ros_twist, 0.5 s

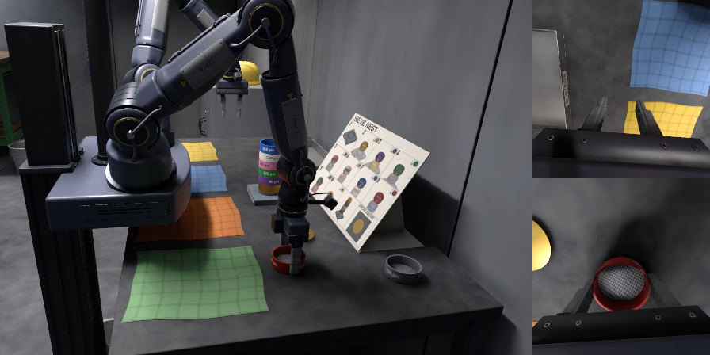R 391 -289 23, 0 0 -100, 1 -100 0, 79. L 346 381 212, 0 -1 -100, -100 -1 0, 44. Base. Camera 133 -1077 552, 22 90 -37, 97 -22 5

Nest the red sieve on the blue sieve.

right_twist: {linear: {x: 0.002, y: 0.007, z: 0.083}, angular: {x: 0.00, y: 0.00, z: 0.00}}
right_gripper: {position: 0.055}
left_twist: {linear: {x: 0.000, y: 0.000, z: 0.000}, angular: {x: 0.00, y: 0.00, z: 0.00}}
left_gripper: {position: 0.044}
cmd_vel: {linear: {x: 0.000, y: 0.000}, angular: {z: 0.000}}
